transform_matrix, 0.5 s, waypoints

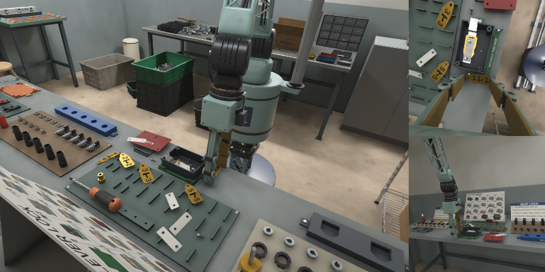R 715 168 877, 7 1 -100, -99 -8 -7, 80. Base. Camera 1243 420 1386, -72 -41 -56, -52 85 5
matrix: 0.078 -0.994 0.073 0.715 -0.997 -0.078 0.006 0.168 0.000 -0.073 -0.997 0.877; gripper: 0.080
base: 0.000 0.000 0.000

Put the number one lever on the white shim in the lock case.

matrix: 0.078 -0.994 0.079 0.715 -0.997 -0.077 0.011 0.167 -0.005 -0.080 -0.997 0.876; gripper: 0.070
